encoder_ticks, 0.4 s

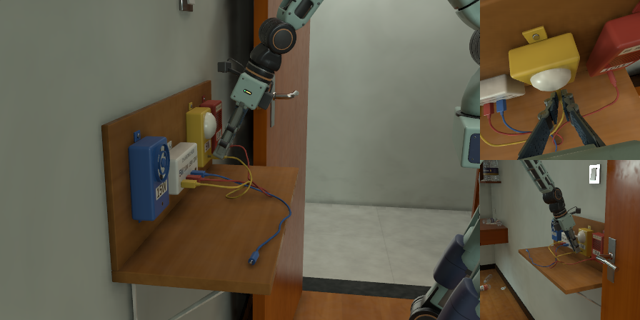R joints -8 34 6 110 -27 11 29, 602 118 97, 43 6 -90, 14 -99 0, 11. Torso joints 405. Camera 204 1205 368, 30 -92 -25, -95 -31 0
1959,2431,2116,3303,1742,2177,2379,11,405

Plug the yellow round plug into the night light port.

1963,2445,2120,3279,1744,2185,2374,0,405
